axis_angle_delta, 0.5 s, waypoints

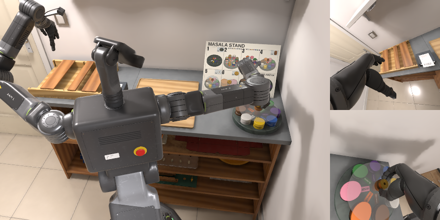R 235 -711 105, 0 0 -100, -83 -56 1, 31, tips 15 24 124, 24 70 125, 6 70 125, -10 43 56, -22 42 51. L 494 241 466, 0 0 -100, -100 2 0, 96, tips 15 12 123, 21 -106 124, 4 -106 125, -13 -107 122, -28 -104 102. Base. Camera -759 -54 1053, 74 -12 -66, -20 -98 -5

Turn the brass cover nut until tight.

right position: -0.1 0.0 0.1; rotation: 0.00 0.00 1.00 63.1; gripper: 3.8; thumb: 0.0 -0.4 0.0; index: 0.0 0.2 0.0; middle: 0.0 0.4 0.0; ring: 0.0 -0.2 0.7; little: 0.0 -0.2 0.6
left position: -0.1 0.1 0.0; rotation: -0.50 -0.86 0.13 0.1
base: 0.0 0.0 0.0
